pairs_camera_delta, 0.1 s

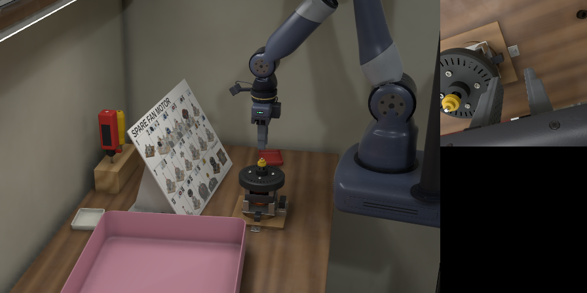R 114 -11 1843, 0 92 40, 21 -39 90, 28. Base. Camera 912, 0 -91 -41

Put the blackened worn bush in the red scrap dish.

position x=+2 y=+11 z=+54 rotation rx=+0.4 ry=-0.1 rz=+0.1
